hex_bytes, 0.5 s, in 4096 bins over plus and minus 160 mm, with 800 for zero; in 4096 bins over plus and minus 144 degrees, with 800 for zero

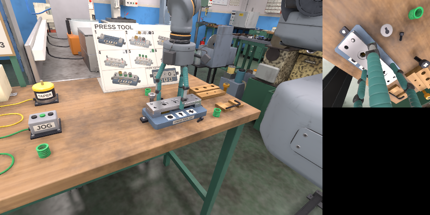R 63 282 552, 0 100 0, -49 0 87, 90. Camera 335, 3 50 87, 100 -7 0

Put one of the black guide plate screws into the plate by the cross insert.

7F987272D7FD8038A04B4
